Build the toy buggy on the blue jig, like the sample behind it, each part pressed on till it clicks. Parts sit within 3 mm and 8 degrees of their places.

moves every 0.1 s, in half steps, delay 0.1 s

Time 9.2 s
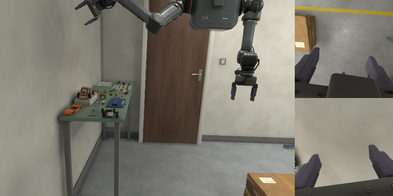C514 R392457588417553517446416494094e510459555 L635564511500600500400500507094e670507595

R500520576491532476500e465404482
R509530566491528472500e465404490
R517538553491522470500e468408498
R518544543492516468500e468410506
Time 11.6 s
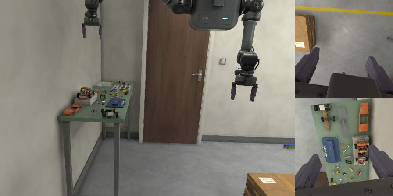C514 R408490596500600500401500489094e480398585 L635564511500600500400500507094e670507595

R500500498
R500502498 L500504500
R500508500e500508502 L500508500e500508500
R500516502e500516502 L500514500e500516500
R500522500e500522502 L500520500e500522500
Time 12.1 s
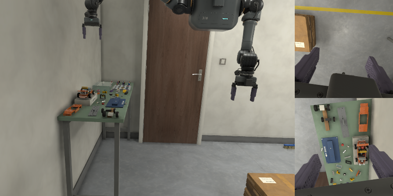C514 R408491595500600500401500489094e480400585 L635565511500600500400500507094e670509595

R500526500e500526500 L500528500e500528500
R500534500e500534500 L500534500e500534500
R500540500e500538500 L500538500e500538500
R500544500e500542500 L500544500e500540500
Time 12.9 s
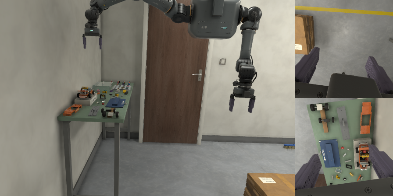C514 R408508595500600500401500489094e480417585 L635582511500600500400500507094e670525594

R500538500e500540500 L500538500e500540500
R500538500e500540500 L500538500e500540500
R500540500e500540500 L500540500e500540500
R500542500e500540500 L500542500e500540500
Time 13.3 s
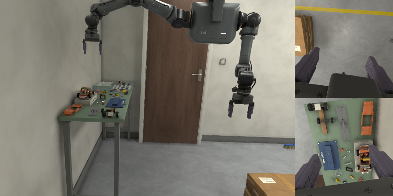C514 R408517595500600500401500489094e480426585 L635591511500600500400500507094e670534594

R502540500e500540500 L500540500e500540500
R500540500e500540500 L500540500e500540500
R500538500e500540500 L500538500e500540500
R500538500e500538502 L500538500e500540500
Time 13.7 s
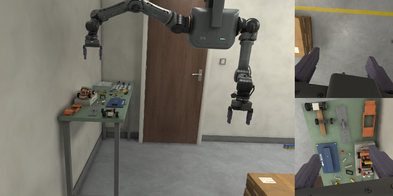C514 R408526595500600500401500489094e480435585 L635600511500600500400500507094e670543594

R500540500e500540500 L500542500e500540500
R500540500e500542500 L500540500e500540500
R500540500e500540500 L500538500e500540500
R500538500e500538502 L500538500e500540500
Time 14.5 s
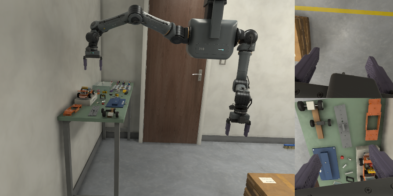C514 R408545595500600500401500489094e480453585 L635619511500600500400500507094e670561594

R500540500e500540500 L500542500e500540500
R500540500e500540500 L500540500e500540500
R500538500e500540502 L500538500e500540500
R500540500e500540500 L500540500e500540500
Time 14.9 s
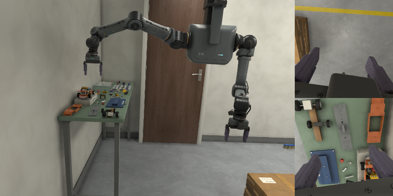C514 R408553595500600500401500489094e480462585 L635627511500600500400500506094e670570594

R500538500e500540500 L500538500e500540500
R500540500e500540500 L500538500e500540500
R500540500e500540500 L500540500e500540500
R500540500e500540500 L500542500e500540500
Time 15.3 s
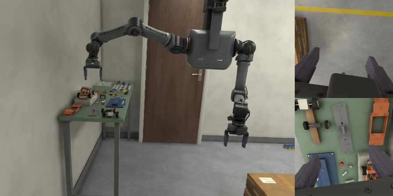C514 R408562595500600500401500489094e480471585 L635636511500600500400500507094e670579594

R500540500e500540500 L500540500e500540500
R500540500e500540500 L500540500e500540500
R500542500e500540500 L500540500e500540500
R500540500e500540500 L500540500e500540500
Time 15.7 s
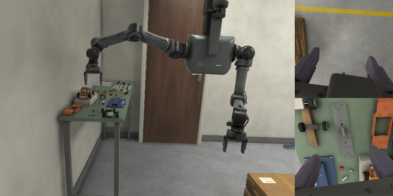C514 R408571595500600500401500489094e480480585 L635645511500600500400500507094e670588594

R500540500e500540500 L500540500e500540500
R500538500e500540500 L500540500e500540500
R500538500e500540500 L500540500e500540500
R500538500e500540500 L500538500e500540500
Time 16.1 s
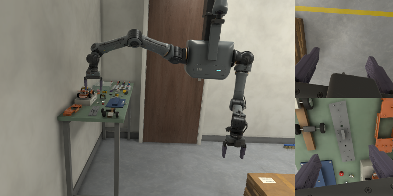C514 R408580595500600500401500489094e480489585 L635654511500600500400500507094e670597594

R500536500e500538502 L500534500e500540502
R500530500e502534502 L500530500e500540502
R500522500e502526502 L500524500e500532500
R500516500e500518500 L500516500e500520500
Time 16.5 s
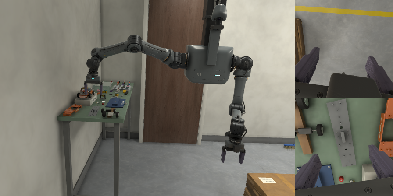C514 R408588596500600500401500489094e480497585 L635662511500600500400500506094e670606595

R500512498 L500510500e500510500
hold
R500502500
hold
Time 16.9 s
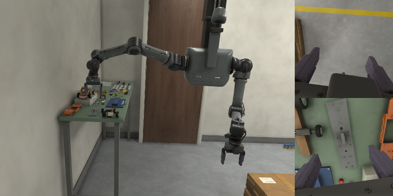C514 R408589595500600500401500489094e480498585 L635663511500600500400500507094e670607595

hold
R500528502498498500460
R500554502498498500460
R502560502500500500460
R500550500
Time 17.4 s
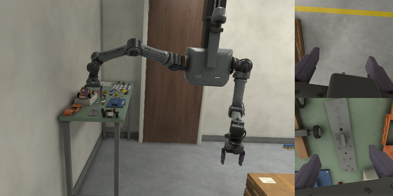C514 R408597596500600500401500488094e478503585 L635663511500600500400500507094e670607595

R500528500
R500508500500500500460
R500500500500500500460
R500500500500500500465
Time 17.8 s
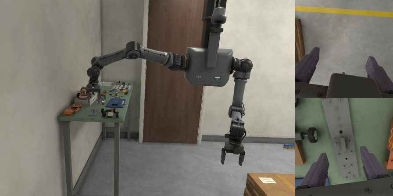C514 R408602596500600500401500488048e478505585 L635663511500600500400500507094e670607595

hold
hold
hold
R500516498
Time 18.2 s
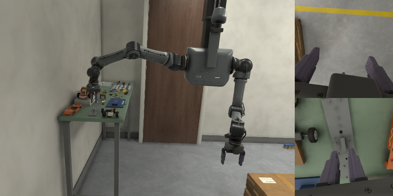C514 R408602596500600500401500488020e478505585 L635663511500600500400500507094e670607595

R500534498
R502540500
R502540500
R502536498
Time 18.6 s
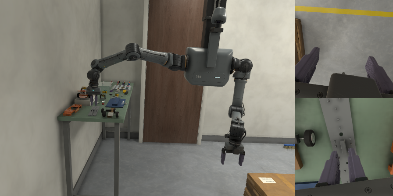C514 R408609595500600500401500488020e477510585 L635663511500600500400500507094e670607595

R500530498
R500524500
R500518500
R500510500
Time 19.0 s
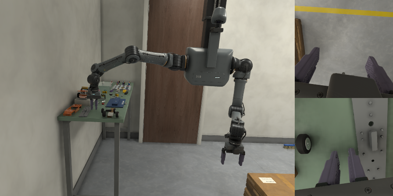C514 R408615595500600500401500488020e476513586 L635663511500600500400500507094e670607595

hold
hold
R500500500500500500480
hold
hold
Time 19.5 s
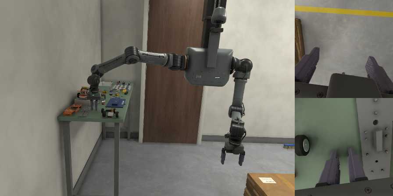C514 R408616595500600500401500488020e476513586 L635663511500600500400500507094e670607595

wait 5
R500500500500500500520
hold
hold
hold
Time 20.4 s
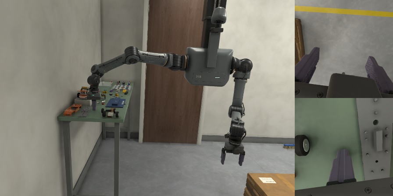C514 R408616595500600500401500488000e476513586 L635663511500600500400500507094e669607595

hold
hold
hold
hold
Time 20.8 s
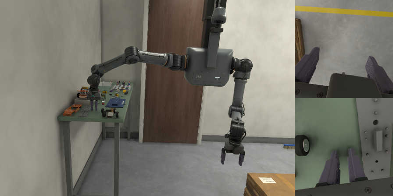C514 R408616595500600500401500488020e476513586 L635663511500600500400500507094e670607595

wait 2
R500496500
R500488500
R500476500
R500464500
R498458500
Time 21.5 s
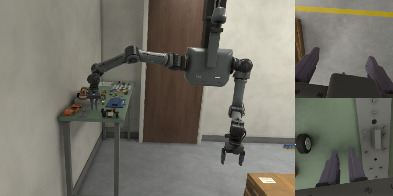C514 R408612595500600500401500488020e477510585 L635663511500600500400500507094e670607595

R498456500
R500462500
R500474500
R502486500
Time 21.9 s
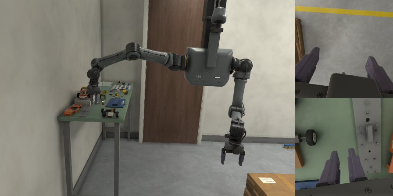C514 R408603595500600500401500488020e478506584 L635663511500600500400500507094e669607595

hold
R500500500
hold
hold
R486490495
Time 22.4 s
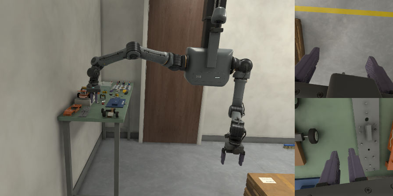C514 R408602595500600500401500488020e478505584 L635663511500600500400500507094e669607595

R469478485
R455476478
R447482475 L498500500
R449496476500498500500
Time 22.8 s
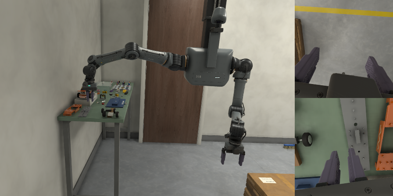C514 R399598591500600500401500488020e474508594 L635663511500600500400500507094e669607595

R457508482
R474520491500500502500
R490526496
R498518498
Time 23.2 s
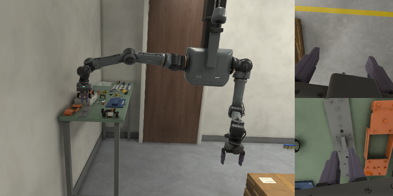C514 R393601589500600500401500488020e470517602 L635663511500600500400500507094e669607595

hold
hold
R500500498
R500504498
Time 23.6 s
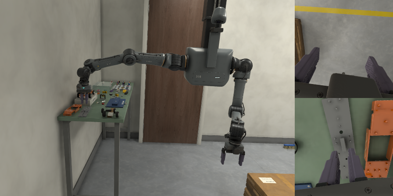C514 R393602588500600500401500488020e470517602 L635663511500600500400500507094e669607595

R500518500
R502530500
R502538500
R500540498
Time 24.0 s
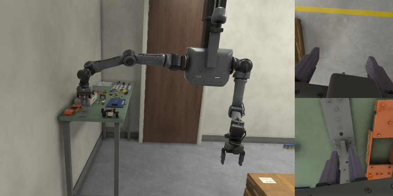C514 R393608588500600500401500487020e470520602 L635663511500600500400500507094e669607595

R500536500500502500500
R500530500
R498522500
R498516500
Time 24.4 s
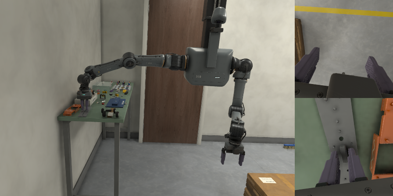C514 R393615588500600500401500488020e470524602 L635663511500600500400500507094e669607595

R500508500
hold
hold
R500500498500500500480
hold
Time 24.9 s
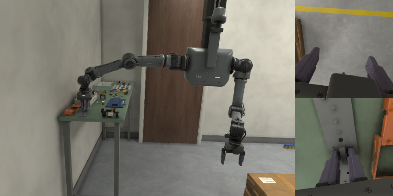C514 R393616588500600500401500488020e470524602 L635663511500600500400500507094e669607595

R500500500
hold
hold
hold
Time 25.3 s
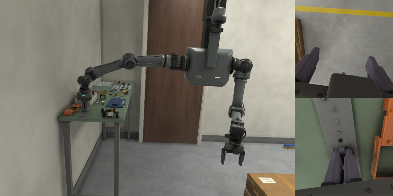C514 R393616588500600500401500488009e470524602 L635663511500600500400500507094e669607595

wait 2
R500480500
R500458502
R506440510
R517432523
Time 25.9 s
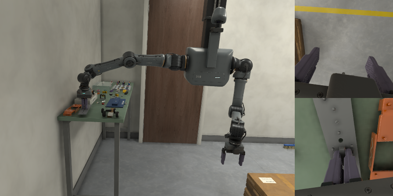C514 R394608589499600500401499488009e470519601 L635663511500600500400500507094e669607595

R534440546500502498500
R549454570
R560468585500504498500e528442451
R564480591502506500500e526458455
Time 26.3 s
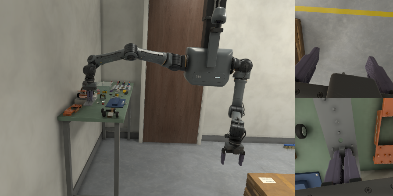C514 R404597603500600499400500490009e475505592 L635663511500600500400500507094e669607595

R567488595502504500500e520476465
R567490595502504498500e513488479
R567492595e506494490
R567492595500504500500e502490502
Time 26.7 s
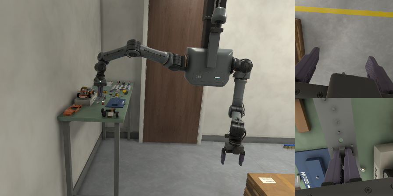C514 R419594624500600500400500493009e478501586 L635663511500600500400500507094e669607595

R565494595500504500500e499482516
R566498593502504498500e495492518
R562506587502504498500
R556518577
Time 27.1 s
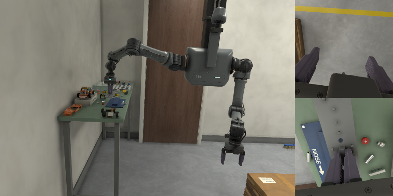C514 R433594644500600500400500497009e477500590 L635663511500600500400500507094e669607595

R541532560500502500500
R526546539500502500500
R513546517
R502538506
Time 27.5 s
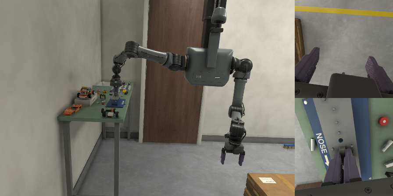C514 R440603653500600500400500498009e474505595 L635663511500600500400500507094e669607595

R500524500
hold
hold
hold
hold
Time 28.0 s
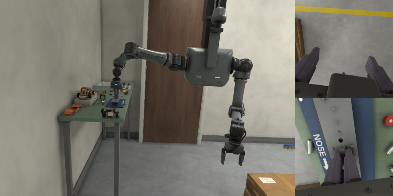C514 R440606653500600500400500498009e474506595 L635663511500600500400500507094e669607595

R498502500
R496504500
R498506500
R500508500
R500510502
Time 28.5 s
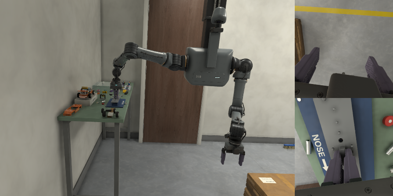C514 R439607653500600500400500498009e474506596 L635663511500600500400500507094e669607595

R500510500
R500508500
R500506500
R500504500
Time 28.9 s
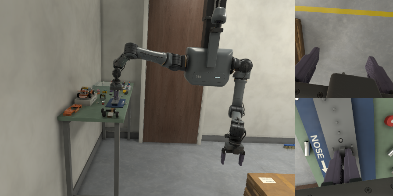C514 R439609653500600500400500498009e473507597 L635663511500600500400500507094e669607595

hold
hold
R500502500500500500510
R500502500500500500506
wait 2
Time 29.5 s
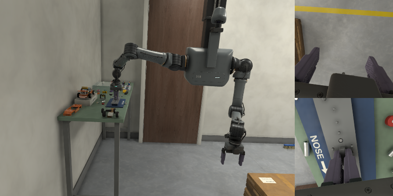C514 R439610653500600500400500498017e473507597 L635663511500600500400500507094e669607595

hold
hold
R500486498
R500460498500502500500
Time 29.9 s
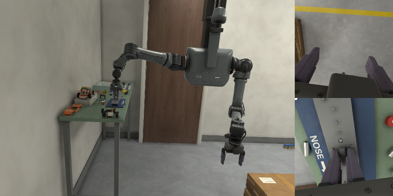C514 R440609653500600500400500498015e473506596 L635663511500600500400500507094e669607595

R501444478500512500500
R503442442500532500500
R506454408500548500529
R507470390500558500500
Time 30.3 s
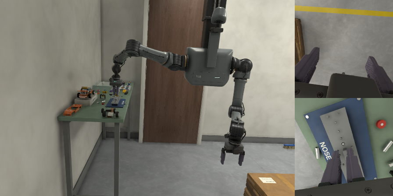C514 R440597642500600500402500520015e479498586 L635663511500600500400500507094e670607595

R508482383500564500500
R508488381500566498500
R508492379500566500500e556456453
R506492380500566500500e556456459
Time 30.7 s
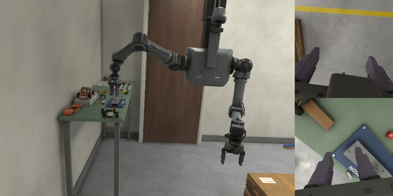C514 R441594615500600500423500564044e492489572 L635663511500600500400500507094e670607595

R508490379500566500500e553462467
R508490379500566500500
R506494382500564500500
R507496386500562500500
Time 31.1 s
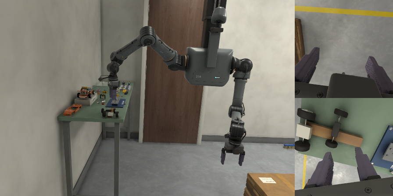C514 R443592588500600500464500593044e503481566 L635663511500600500400500507094e670607595

R505502396500558500500
R506512410500550500500
R505524436500536500500
R502536466498520500500
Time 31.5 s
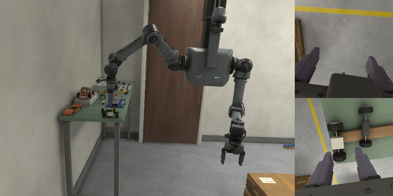C514 R444594568500600501500499600044e506480563 L635663511500600500400500507094e670607595

R499532488
R500516498500502502500
hold
hold
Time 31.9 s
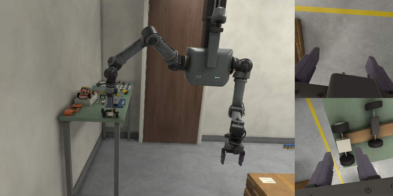C514 R444599567500600500504500600044e505483562 L635663511500600500400500507094e669607595

hold
R500516502
R500532502
R500538502500498498500
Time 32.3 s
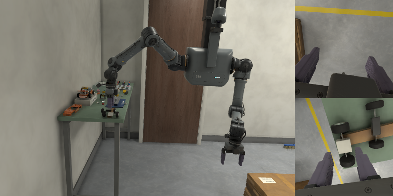C514 R444602567500600500504500600044e504485562 L635663511500600500400500507094e669607595

R500538502
R500534500e486516503
R500530500
R500524500498500500500
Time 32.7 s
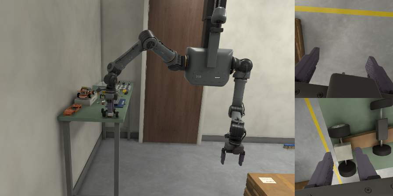C514 R444610567501600500503500600044e501489562 L635663511500600500400500507094e669607595

R500516500
R500508500
R500504500
hold
